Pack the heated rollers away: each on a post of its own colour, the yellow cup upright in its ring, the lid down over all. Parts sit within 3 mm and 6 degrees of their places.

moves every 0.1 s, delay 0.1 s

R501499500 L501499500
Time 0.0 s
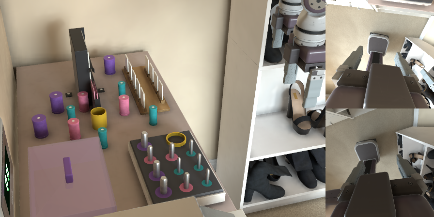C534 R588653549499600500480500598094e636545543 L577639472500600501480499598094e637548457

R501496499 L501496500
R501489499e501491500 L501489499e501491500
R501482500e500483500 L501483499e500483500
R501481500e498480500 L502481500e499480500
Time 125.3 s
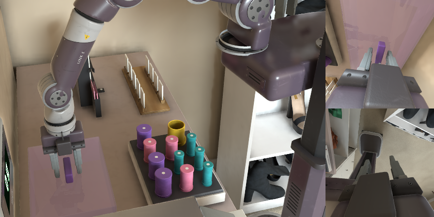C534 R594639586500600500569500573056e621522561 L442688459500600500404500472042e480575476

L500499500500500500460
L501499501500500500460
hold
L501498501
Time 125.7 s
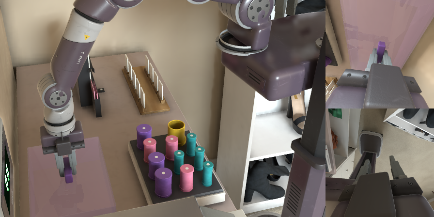C534 R594639586500600500569500573056e621522561 L442688459500600500404500472018e480575476

L501494500
L501487500
L501476500
L501466500
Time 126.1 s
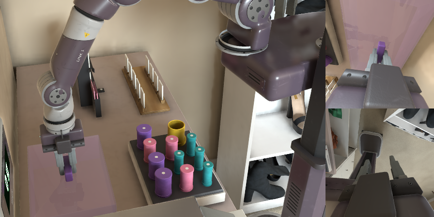C534 R594639586500600500569500573056e621522561 L442686459500600500404500472018e481573477

L501459500
L502457501
L505459502500501500500
L511464504
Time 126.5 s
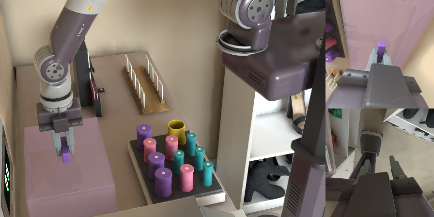C534 R594639586500600500569500573056e621522561 L442670459500600500404500472018e485561479

L524476508
Re500501500 L535489512e514475504
L540496514
L542498514500501499500
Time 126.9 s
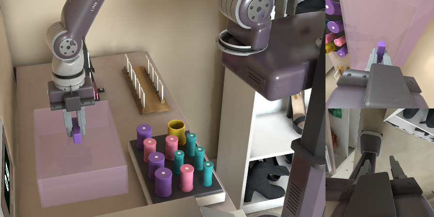C534 R594639586500600500569500573056e621522561 L452660462499600500404500473018e492548481

L543499515
L542498516
L543498515
L543498515
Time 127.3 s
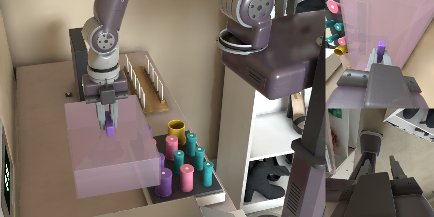C534 R594639586500600500569500573056e621522561 L470660469500600500403500474018e500540484

L542498515501499499500
L542498515
L542499515500499500500
L542499515500498500500
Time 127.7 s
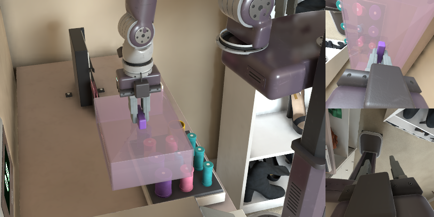C534 R594639586500600500569500573056e621522561 L488659475500600500404500473018e507535485

L539503514e513499501
Re500500500 L534509512500498499500e507507499
L522519508e493517491
L509526504e480525486
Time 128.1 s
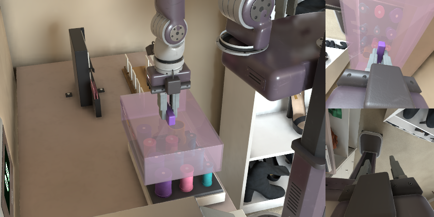C534 R594639586500600500569500573056e621523561 L505662481500600500404500471018e512535486

Re499499501 L502524501e481525489
L500517500e487519491
L501509501e492511494
L502504501e497506497
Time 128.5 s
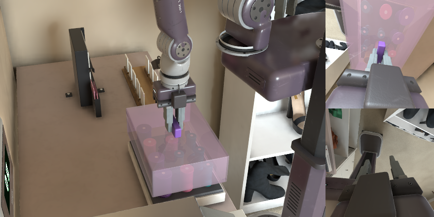C534 R594638586500600500569500573056e621522561 L507672482500600500405500470018e504545481

Le500502499
L501499501501500500500
hold
L501498500500500500500
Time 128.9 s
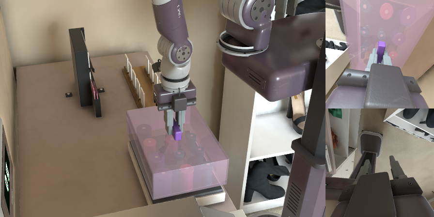C534 R594639586500600500569500573056e621522561 L507674482500600500405500470018e503547480

L501498500
hold
hold
Re494495505 L500502500e493504495
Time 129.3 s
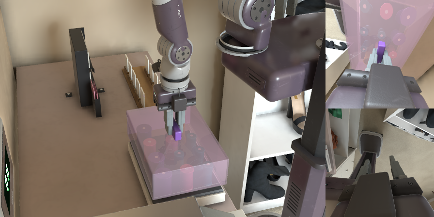C534 R594639586500600500569500573056e621522561 L507674482500600500405500470018e503546480

L500505498
L500507498
L501507499
L501507500
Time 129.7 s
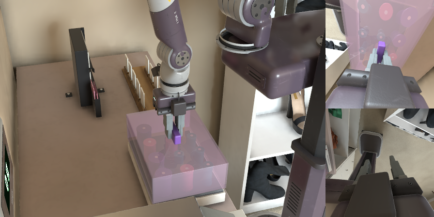C534 R594639586500600500569500573056e620521563 L507677481501600500405501470018e501549478

L501506500
L501504500
L500502500
L500501501
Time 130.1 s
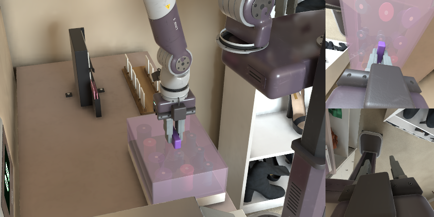C534 R594639586500600500569500573056e620521562 L507680481500600500405500470018e499553476

L501500501
hold
hold
L501499500500500500500
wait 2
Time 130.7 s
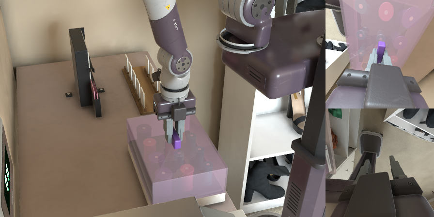C534 R594639586500600500569500573056e620521562 L507680481500600500405500470018e499553476

hold
L500499501500500500514
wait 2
L501499500
hold
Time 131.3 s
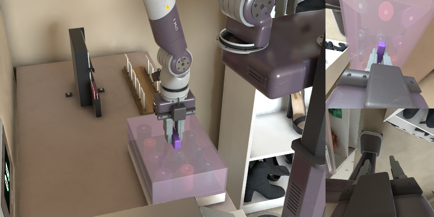C534 R594639586500600500569500573056e620521562 L507680481500600500404500470018e499553476

hold
hold
L501497501
L501493501
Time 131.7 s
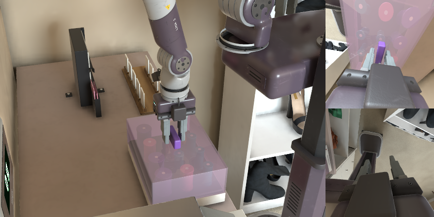C534 R594639586500600500569500573056e620521562 L507680481500600500405500470032e499553476

L501484501
L501474501
L501467500
L501463500500500499540
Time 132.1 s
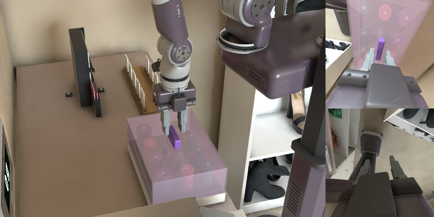C534 R594639586500600500569500573056e620521562 L507671481500600500405500470032e503546479

L501465500500500499540
L501469501500500500540
L501480501500500500524
L501491500
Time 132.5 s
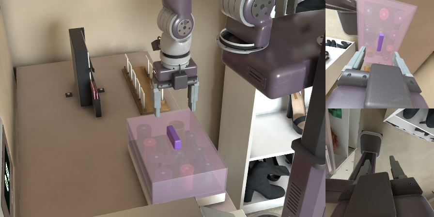C534 R594639586500600500569500573056e620521562 L507657481500600500405500470093e515531486

hold
L500501500
hold
hold
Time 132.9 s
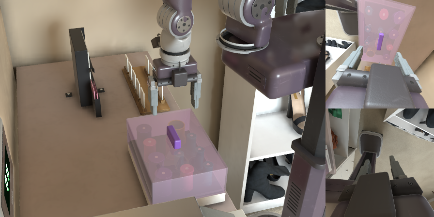C534 R594639586500600500569500573056e620521562 L507656481500600500404500470094e517530487

hold
hold
hold
hold
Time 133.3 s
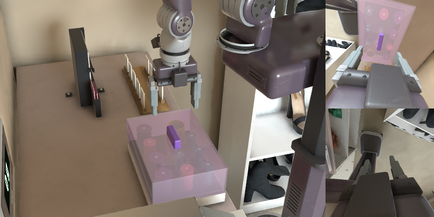C534 R594639586500600500569500573056e620521562 L507656481500600500404500470094e516530487

hold
hold
hold
hold
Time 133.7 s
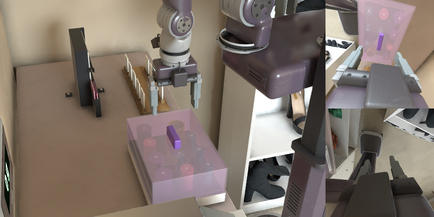C534 R594639586500600500569500573056e620521562 L507656481500600500404500470094e517530487

done
